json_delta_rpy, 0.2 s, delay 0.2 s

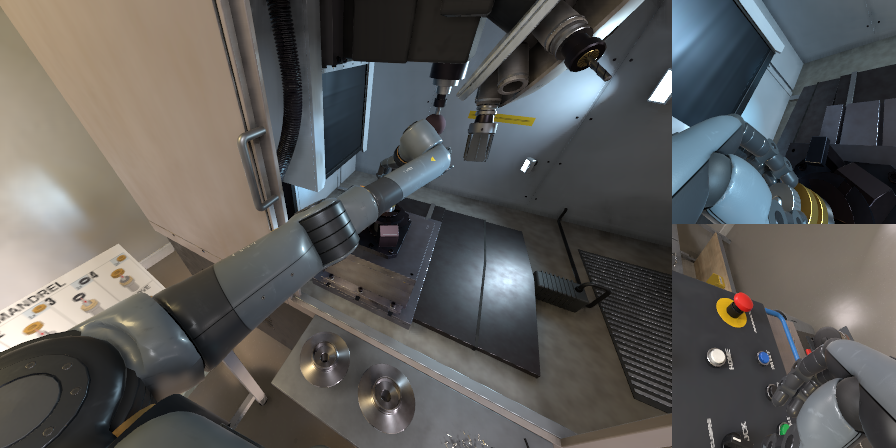R 130 -815 441, 98 -3 -19, -16 -64 -75, 27, tips 16 25 124, 25 68 125, 6 68 125, -14 68 121. L 790 72 413, -1 0 -100, -82 -58 1, 27, tips 17 -25 124, 25 -62 125, 6 -74 125, -14 -66 121. Base. Head 20 40. Camera 130 29 795, 72 26 -64, 34 -94 0

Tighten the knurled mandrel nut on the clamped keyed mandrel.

{"left": {"position": {"x": -0.1, "y": -0.7, "z": 0.3}, "rotation": {"roll": 0.1, "pitch": 0.0, "yaw": -2.3}, "grip": 0.09}}
